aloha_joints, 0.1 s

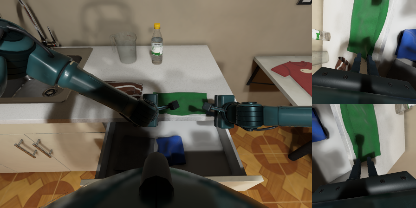R joints 84 59 -117 119 -161 46 3, 497 -218 940, 69 15 -71, 72 0 70, 19. L joints 96 11 -129 106 -149 58 32, 502 3 939, 68 -16 -71, -72 1 -69, 18. Torso joints 477. Base. Head 0 48. Camera 108 0 1403, 67 0 -74, 0 -100 0
[1.675, 0.197, -2.244, 1.846, -2.605, 1.020, 0.567, 0.16, 1.474, 1.024, -2.049, 2.071, -2.813, 0.800, 0.054, 0.17, 0.477, 0.000, 0.000, 0.000, 0.002, 0.838]

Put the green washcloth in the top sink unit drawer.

[1.689, 0.211, -2.239, 1.886, -2.603, 1.041, 0.572, 0.19, 1.487, 1.052, -2.049, 2.111, -2.805, 0.816, 0.043, 0.17, 0.477, 0.000, 0.000, 0.000, 0.002, 0.836]
